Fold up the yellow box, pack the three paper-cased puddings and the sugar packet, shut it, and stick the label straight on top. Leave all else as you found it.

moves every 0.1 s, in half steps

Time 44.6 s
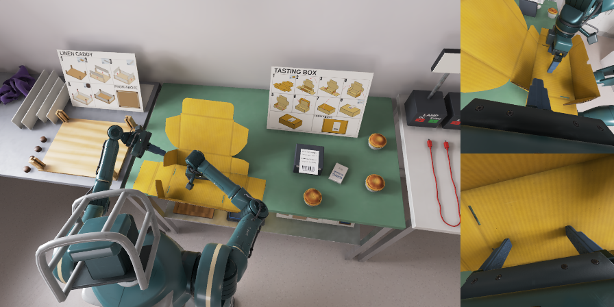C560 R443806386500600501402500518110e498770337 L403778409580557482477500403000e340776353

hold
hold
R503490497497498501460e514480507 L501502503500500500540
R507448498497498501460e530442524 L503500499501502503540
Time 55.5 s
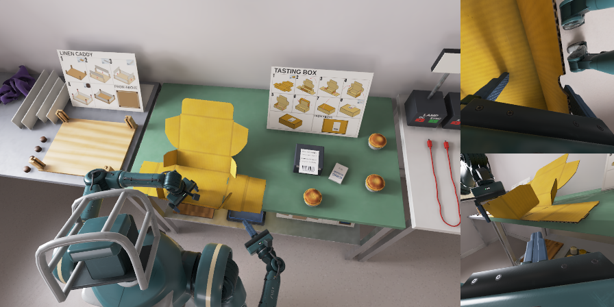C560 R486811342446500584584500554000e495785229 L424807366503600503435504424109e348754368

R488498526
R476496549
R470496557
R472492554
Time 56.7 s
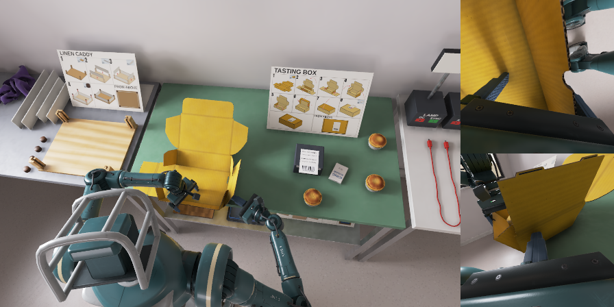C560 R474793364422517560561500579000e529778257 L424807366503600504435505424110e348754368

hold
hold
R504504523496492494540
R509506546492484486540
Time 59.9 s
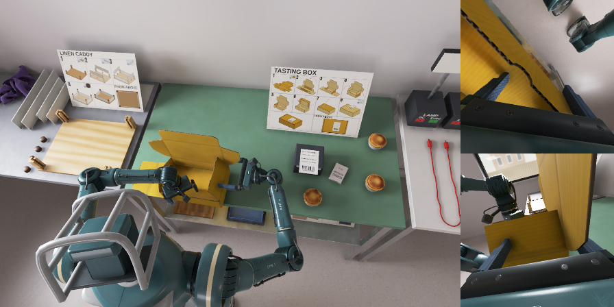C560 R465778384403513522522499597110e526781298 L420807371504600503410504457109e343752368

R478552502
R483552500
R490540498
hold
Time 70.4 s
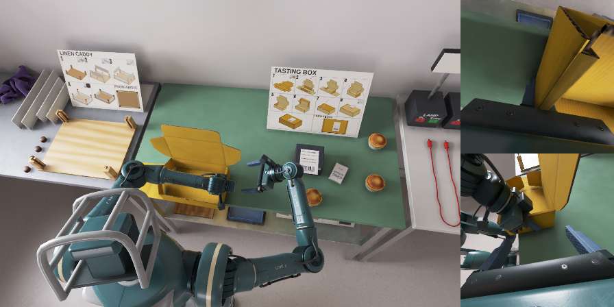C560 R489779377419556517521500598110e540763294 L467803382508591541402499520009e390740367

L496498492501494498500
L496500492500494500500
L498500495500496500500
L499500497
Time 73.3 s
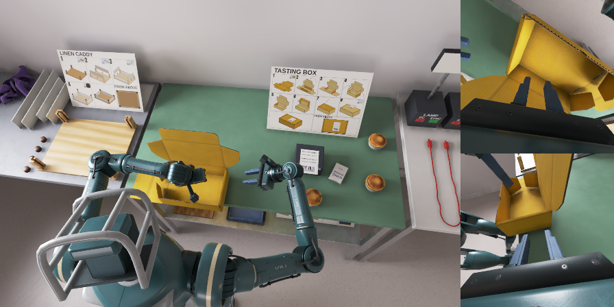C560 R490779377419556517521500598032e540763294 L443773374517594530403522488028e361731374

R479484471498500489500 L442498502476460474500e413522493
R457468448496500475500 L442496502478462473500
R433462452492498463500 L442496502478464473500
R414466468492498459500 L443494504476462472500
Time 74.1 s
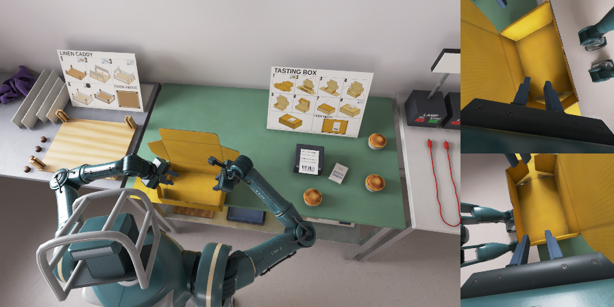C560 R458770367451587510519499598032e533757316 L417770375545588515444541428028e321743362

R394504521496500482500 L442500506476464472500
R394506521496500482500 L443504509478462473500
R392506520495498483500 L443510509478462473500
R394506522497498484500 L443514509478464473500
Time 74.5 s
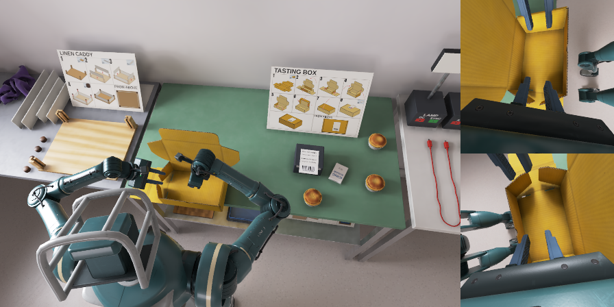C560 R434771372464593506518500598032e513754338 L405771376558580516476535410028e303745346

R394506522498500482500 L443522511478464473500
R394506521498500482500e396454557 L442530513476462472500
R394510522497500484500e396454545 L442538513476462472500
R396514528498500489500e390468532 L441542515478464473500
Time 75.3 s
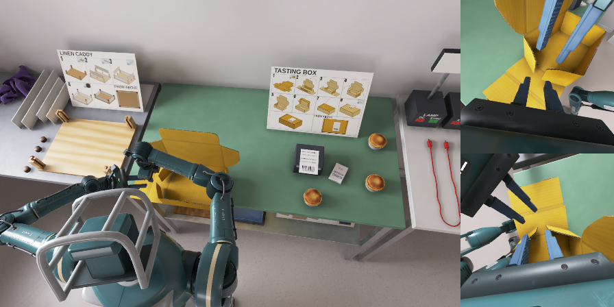C560 R390780383483599503517500598032e467743353 L380792382574560530536502407028e286736318

R470576517500500500500 L490586505
R497580508 L496558500
R523568500500500496500 L499530497500500500500
R542550496498500489500
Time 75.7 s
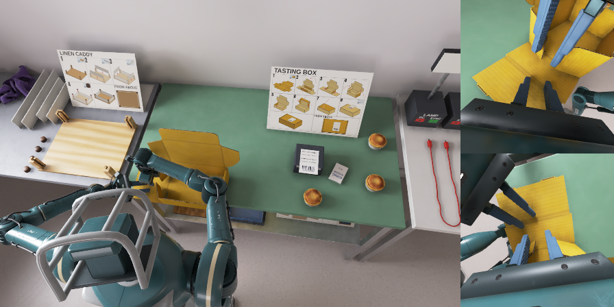C560 R388796385486599503517500598032e463749351 L378804382575558531538501408028e287741319

R553534494499500487500
R561522491497500486500
R561516491497500486500
R557514491497500486500
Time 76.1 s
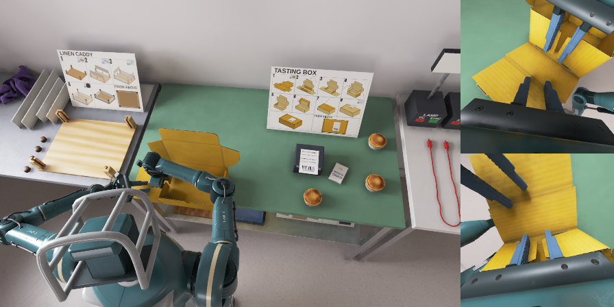C560 R401802383496600501517500599032e471750351 L379804382575558532538501408028e287741319

R555510490497500486500
R554510492497500486500e527506497
R551512493497500486500
R545516493497500486500
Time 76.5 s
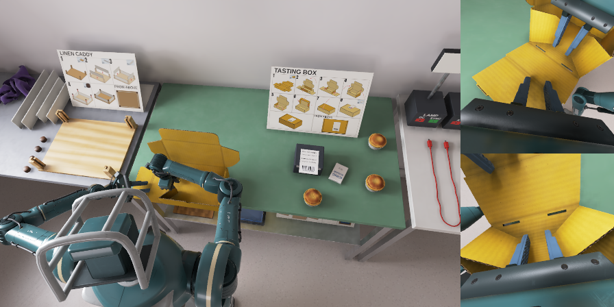C560 R413804381507600499517500599031e477751351 L379804382575558532538501408028e287741319

R529524496
R509530499
R502528501
hold
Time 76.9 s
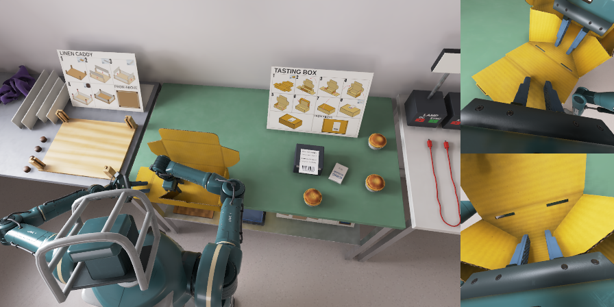C560 R416806380510600499517500599031e479752350 L379804382575558532538501408028e287741319

hold
hold
hold
Le500514494
hold
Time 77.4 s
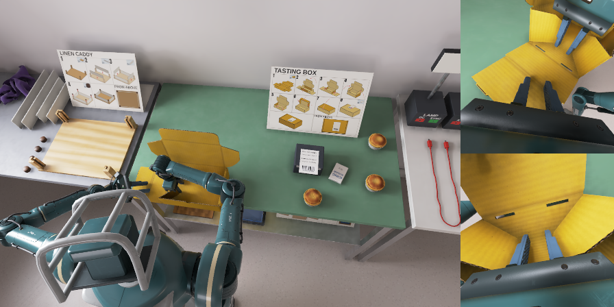C560 R416806380509600499517500599031e479752350 L379804382575558532538501408028e287742319

Le502520490
L497512501e502524488
Le502524488
Le503526486
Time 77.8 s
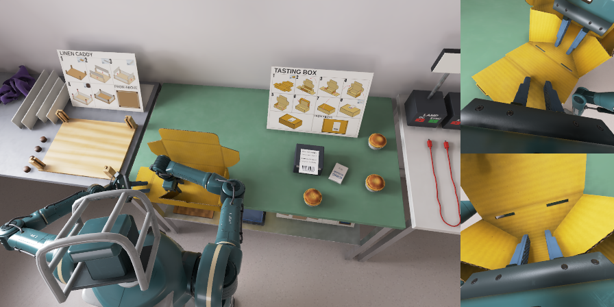C560 R416806380509600498517500599031e479752350 L379804382575558531538501407028e287746316

Le504528484
Le504532482
Le507538481
L497510501e510542478
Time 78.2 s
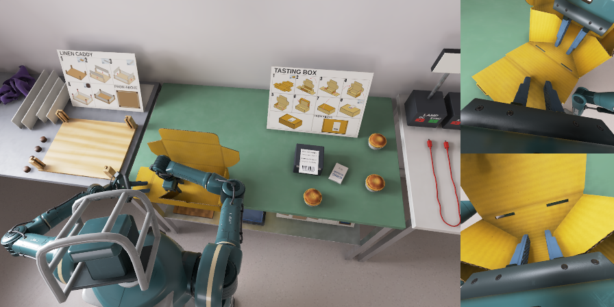C560 R416806380509600498517500599031e479752350 L379804382576558531538501407028e288753312

Le513548475
Le517554472
L496502494500498500472e514540469
L491476478503496492500e495500456
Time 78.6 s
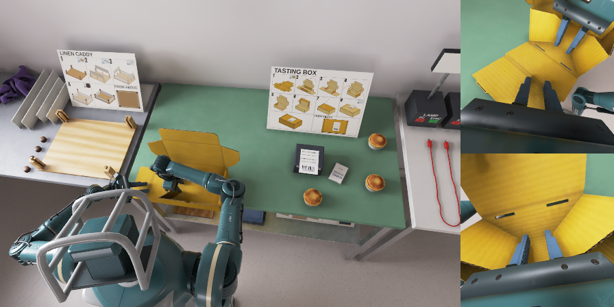C560 R416806380509600498517500599031e479752350 L378804381576557532539500408021e291762306

L492454463509492482500e488484434
L491466454515488471500e510522393
L485490448519486466500e547566355
L480498446520484463500e583580339
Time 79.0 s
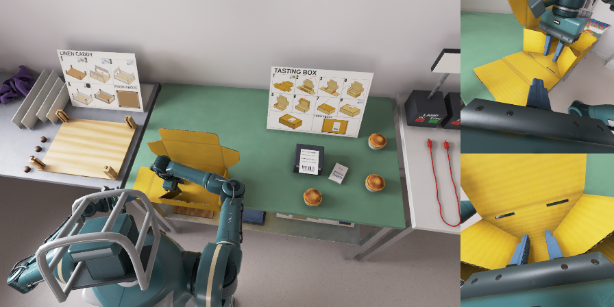C560 R416806380510600498517500599031e479752350 L375798370582534545547501412000e294767283

L480500446521482461500e614576346
L482518451520484463500e634572375
L485540460519488466500e627560417
L493560478515494476500e593546468
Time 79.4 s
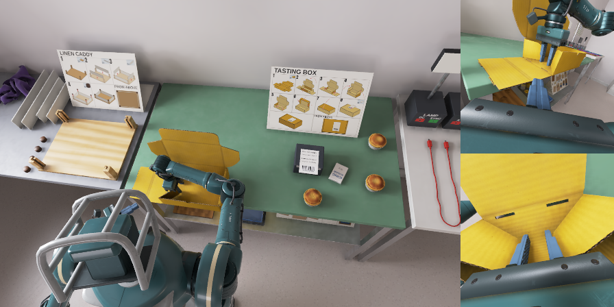C560 R416806380510600498517500599031e479752350 L372803359582505557557500418000e320782256

L503568497509500486500e558540504
L523544524
L541512545
L548496554500500500500
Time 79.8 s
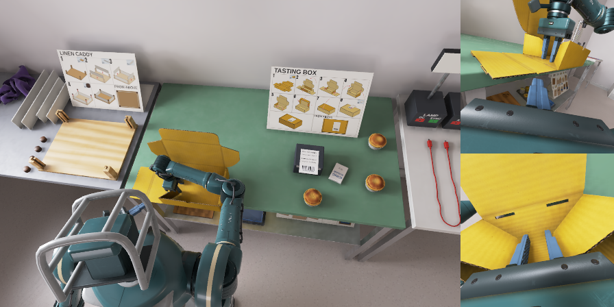C560 R416806380510600498517500599031e479752350 L378810365582500557557500418000e328790261

L545492551
L532476533497500501500
L518458515496500505500
L513454511493500508500
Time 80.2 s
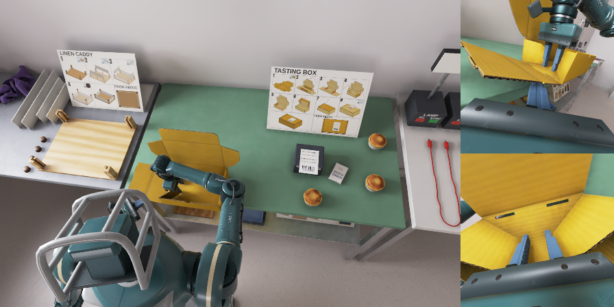C560 R416806380510600498517500599031e479752350 L384804371582503557557500418000e326792267

R502528501501500503500 L516454514491500512500
R502530501503500520500 L523454517494496511500
R502530501506500541500 L527460514496492505500
R502530501509502550500 L517476511
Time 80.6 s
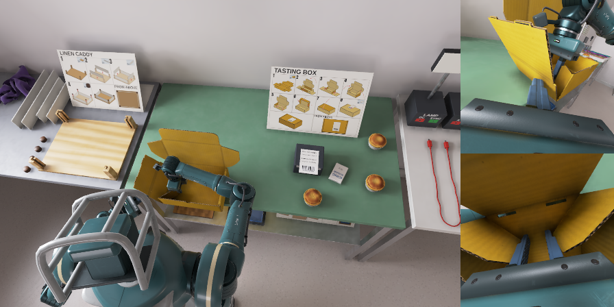C560 R416806380488599502517500599031e488755348 L389795373580511559559500419000e314786273

R502530501510502553500 L508490507
R502530501508502554500 L508490507501496498500
R502530501508500552500 L512482513501494498500
R502530501508502552500 L513476516501494498500
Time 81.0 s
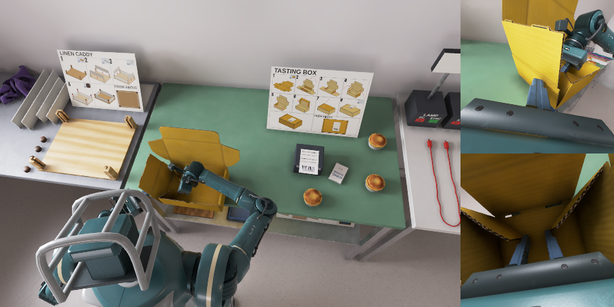C560 R416805380448585509517500599031e506764337 L391791375578510561562500421000e312786275

R502530501508502548500 L515474516501496498500
R502532501505502527500 L516460514501500498500
L516444514501508498500
L520442514498514499500
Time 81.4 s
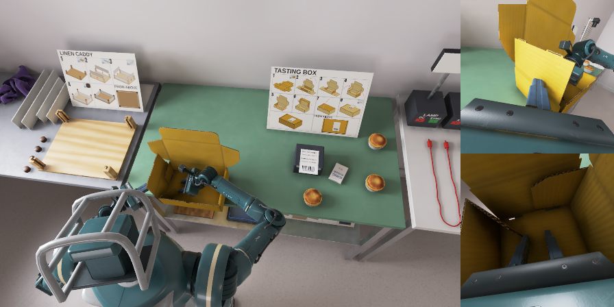C560 R417804380432573512517500599031e513771328 L394781378580509559560500420000e308784283

L530448511497516501500
L540474506499518502500
L548504503500522500500
L544526501498520499500
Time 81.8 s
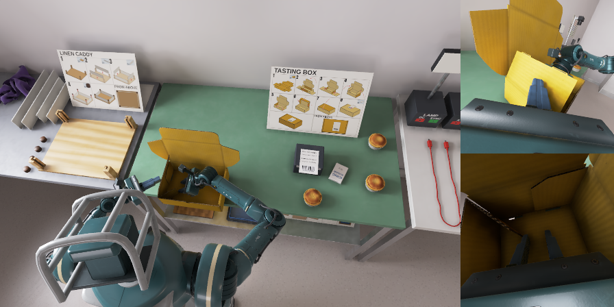C560 R417804380432573512517500599031e513771328 L403777378588509547547500412000e307785295

L534538500497518501500
L523548502499512502500
L512548502499506502500
L503532503
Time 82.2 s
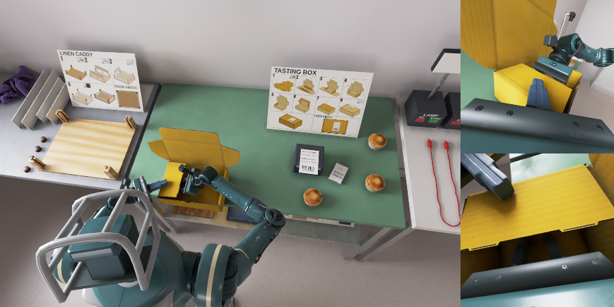C560 R417804380432573512517500599031e513771328 L408784378591509540540500408000e312789298

L501516503
hold
hold
hold
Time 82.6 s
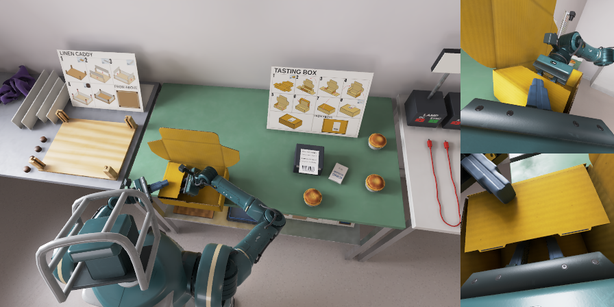C560 R417804380432573512517500599031e513771328 L408784378591509540540500408000e312789298

R524494494498502493500
R547458488499500491500
R558428483504492489500
R556426480509484482500
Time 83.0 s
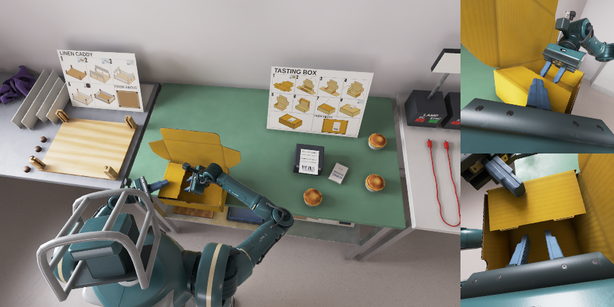C560 R427794377438578511513497599032e519765327 L408785378591510540540500408000e312789298

R534434483513474477500
R509438486517464472500
R495446492519462471500
R492458493519462471500
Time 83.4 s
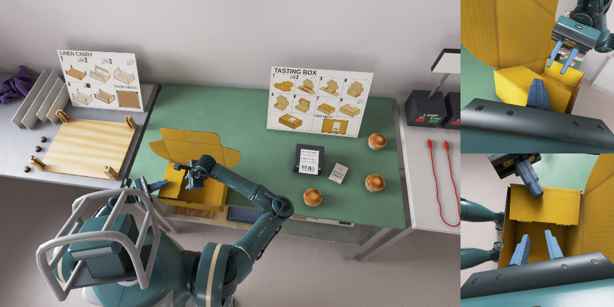C560 R429782375453588508486484598032e519754334 L408785378591510540540500408000e312789298

R491470497519462471500
R489480500519462473500
R487488501519462473500
R485492505519462471500
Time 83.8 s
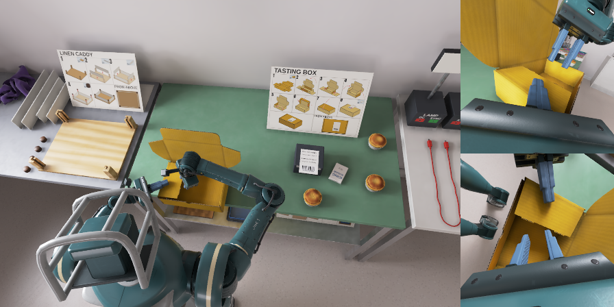C560 R426777374470595510454477586032e512745342 L408785378591510540540500408000e312789298

R485494505519462471500
R485494505519462473500
R486494508519462473500
R485494507519464471500
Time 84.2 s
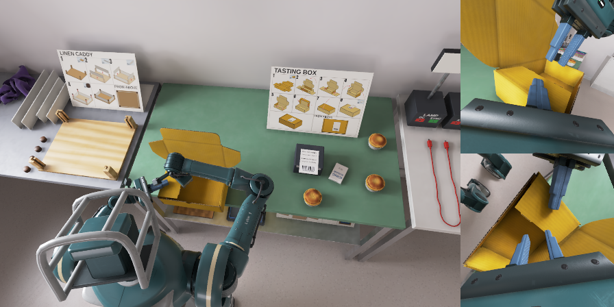C560 R423776376487598518427479565032e503738348 L408785378591510540540500408000e312789298

R482494508521464472500
R481494512520462473500
R476496519519462473500
R471498528519462473500
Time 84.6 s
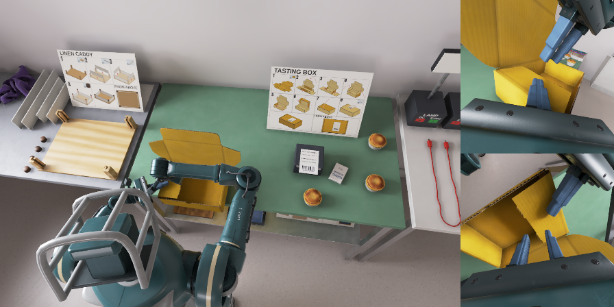C560 R418775379501595531408488537032e494731351 L408785378591510540540500408000e312789298

R461504541519462471500
R456506550519466473500
R469504533512480485500
R489502513
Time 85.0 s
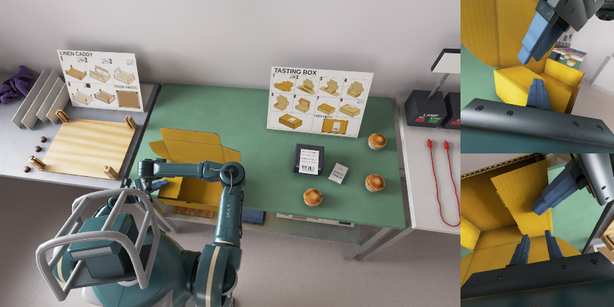C560 R411776387508591542402500518032e482726354 L408785378591510540540500408000e312789298

R501500503
R500500500500500500500
hold
hold
R502500501500500500524
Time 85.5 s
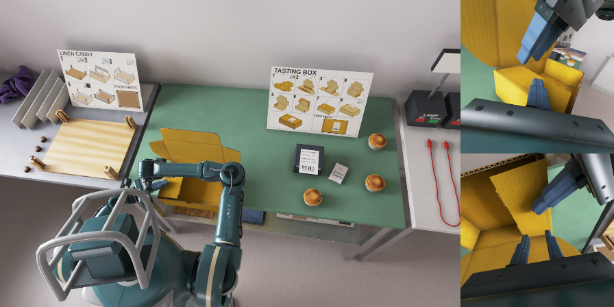C560 R411776387508591542402500517032e481726354 L408785378591510540540500408000e312789298

hold
R500500500
hold
hold
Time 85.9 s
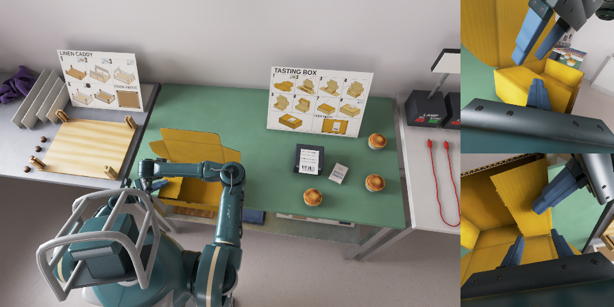C560 R411776387508591542402500517056e481726354 L408785378591510540540500408000e312789298

hold
R498504499
R487518501
R475534504
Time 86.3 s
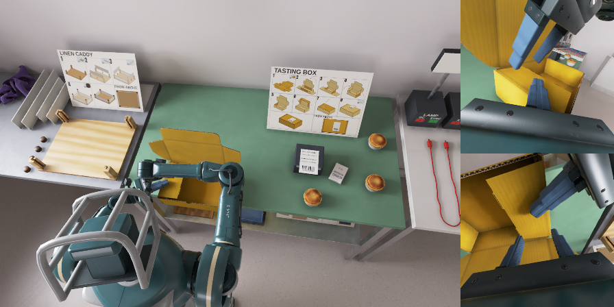C560 R409778387508591542402500517056e480727354 L408785378591510540540500408000e312789298

R477542504
R486544503
R495546502
R498546499e501530498 L494504498499500502500
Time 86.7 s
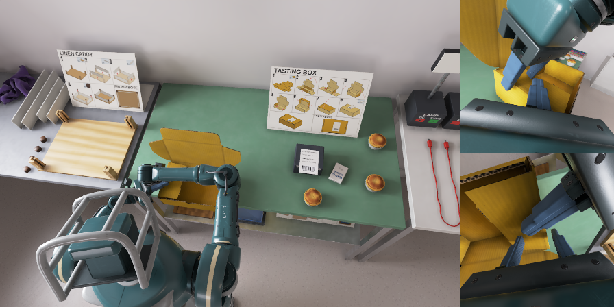C560 R407788388508591542402501517055e477732354 L408785378591510540540500408000e312789298

R500528500 L475494493499504502500
R503514499499500502500 L452484486499510504500
L430486483498520506500
R500508500 L416492484498528510500
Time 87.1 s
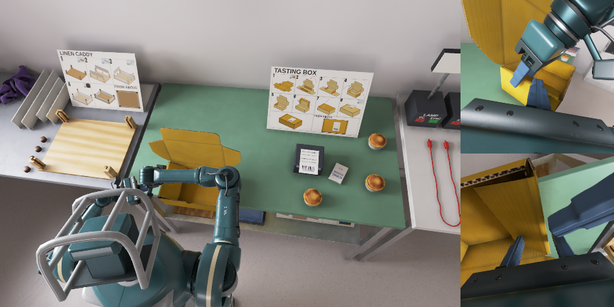C560 R407790388507590542401500517055e477734354 L396783375595514530530500405000e306784296

R499524502 L420490498497532520500
R500544500 L429484512495536530500
R502554501 L438480524495536537500
R499552502 L445482527496532535500
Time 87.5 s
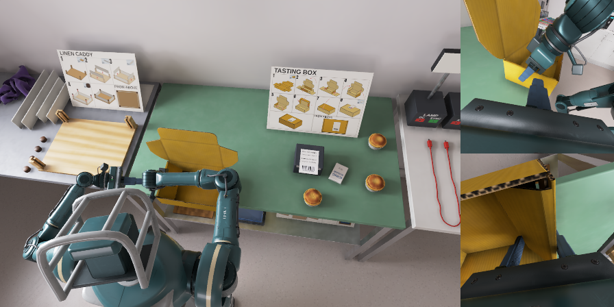C560 R407799388507591542402500517056e476738354 L381779378593536504504501400000e296771308

R500532500 L466488517498518523500
L490496505499506508500
hold
hold
hold
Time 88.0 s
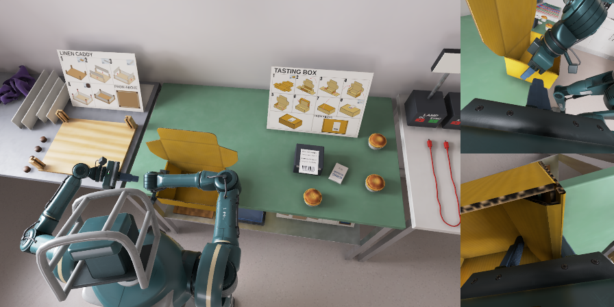C560 R407802388507591542401500517056e476740353 L378778379591542498498500400000e295766314

R495500502500500500490
R490500503500500500490
R487500501500500500490
R487500501500500500490
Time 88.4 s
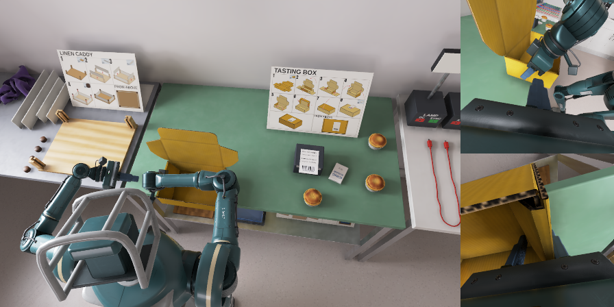C560 R405802388507591542402500517042e474740353 L378778379591542499498500400000e295766314

R489500502500500500490
R491500501500500500490
R494498500500500500490
R497500501499500502490
